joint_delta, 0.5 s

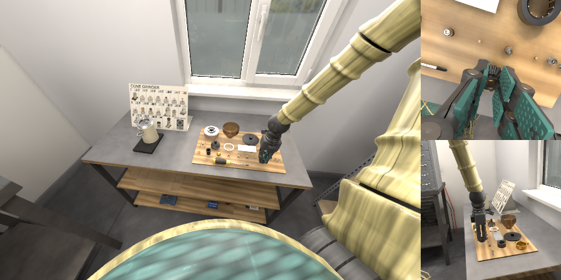R joints 152 29 -13 131 -57 -21 51, 509 -417 70, 1 1 -100, -39 -92 -1, 17. Torso joints 614. Camera 130 -22 665, 69 -18 -70, -26 -97 0

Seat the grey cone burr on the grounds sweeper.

R532484589486559415504496
